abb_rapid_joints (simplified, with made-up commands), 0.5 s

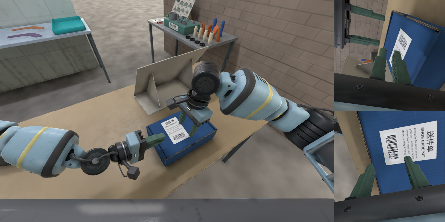R joints 89 27 -67 107 81 -101 -47, 436 -75 963, -8 13 -99, 85 53 1, 52. L joints 105 45 -126 132 -45 -36 26, 394 21 953, 48 -85 -23, -13 19 -97, 12. Torso joints 452. Base. Head 0 49. Camera 164 0 1365, 66 0 -75, 0 -100 0
T_ROB_R: MoveAbsJ [89.2,27.0,-67.1,106.7,80.9,-100.8,-46.9], v10, fine, tool0;
T_ROB_R: g_MoveTo 52.3;
T_ROB_L: MoveAbsJ [105.2,44.7,-125.9,132.4,-44.9,-36.0,25.6], v10, fine, tool0;
T_ROB_L: g_MoveTo 12.0;
Set_torso [452.5];
Set_base [0.0,0.0,0.0];
Set_head [-0.1,48.8];

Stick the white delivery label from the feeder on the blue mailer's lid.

T_ROB_R: MoveAbsJ [95.2,35.0,-66.5,104.7,88.0,-101.5,-54.5], v200, fine, tool0;
T_ROB_R: g_MoveTo 90.3;
T_ROB_L: MoveAbsJ [107.1,61.2,-118.0,132.5,-58.5,-13.3,38.8], v150, fine, tool0;
T_ROB_L: g_MoveTo 85.5;
Set_base [-0.1,-0.2,0.0];
Set_head [-0.1,48.7];
